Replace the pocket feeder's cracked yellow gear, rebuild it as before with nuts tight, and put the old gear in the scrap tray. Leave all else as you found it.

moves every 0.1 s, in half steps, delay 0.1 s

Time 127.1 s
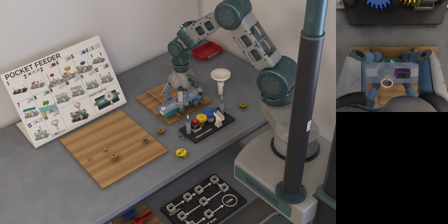C537 R494770626500600500401500515078t500452657i548500657m500549657r451500657e539658594

R500474500
R500464500
R502452500
R505442495
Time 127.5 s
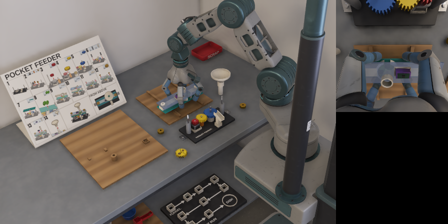C537 R494764626500600501401499515078t500452657i548500657m500549657r451500657e541656592

R510438488
R516442480
R523448473
R531458463
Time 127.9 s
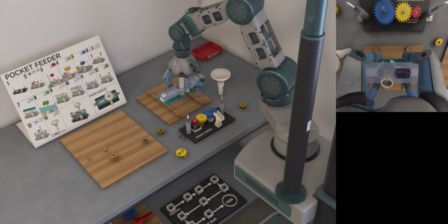C537 R496753623499600501401499515078t500452657i548500657m500549657r451500657e547651587

R538470454
R546482444498498498500e555482471
R549490439
R549494441
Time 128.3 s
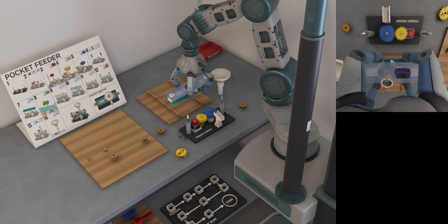C537 R504746614500600501401499515078t500452657i548500657m500549657r451500657e558646580

R544498446
R538500454
R533500463
R525506471
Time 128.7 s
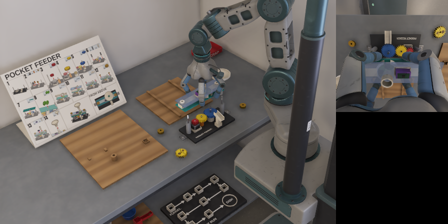C537 R513746602500600501401500514078t500452657i548500657m500549657r451500657e569643574

R516512478
R510516488
R505516493
R502510498
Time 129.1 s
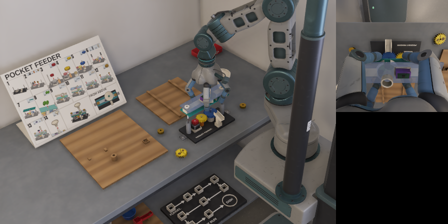C537 R517749597500600500401500515078t500452657i548500657m500549657r451500657e572643573

hold
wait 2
R500504500
R500508500500502500500
R502510500
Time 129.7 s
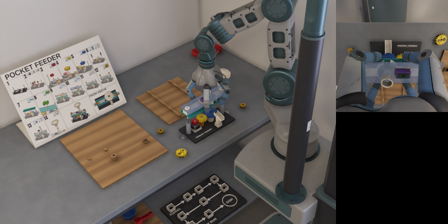C537 R517750597500600500401500514078t500452657i548500657m500549657r451500657e571643573

R500508500
R500504500
R500502500
hold
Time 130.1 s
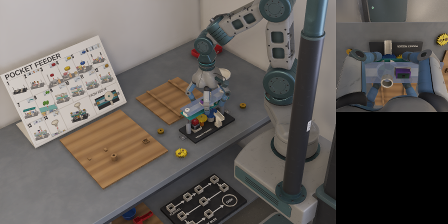C537 R517752597500600500401500515078t500452657i548500657m500549657r451500657e570643573

hold
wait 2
R500500500
R500508500
R500514500
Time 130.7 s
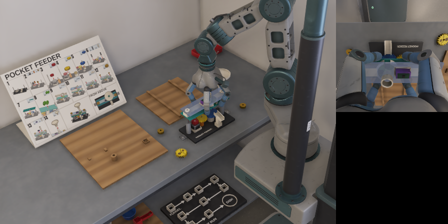C537 R517752597500600500401500515078t500452657i548500657m500549657r451500657e570643573

R500516500
R500516500
R500514500
R502512500
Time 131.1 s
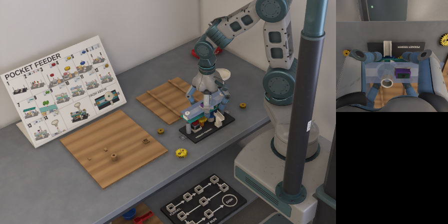C537 R517756597500600500401500515078t500452657i548500657m500549657r451500657e567644574

R500510500
R500510500
R500512500
R500514500
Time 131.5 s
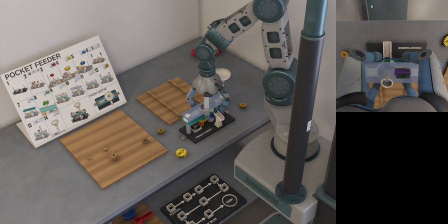C537 R517759597500600500401500515078t500452657i548500657m500549657r451500657e565644575

hold
R500502500500500502500
hold
hold
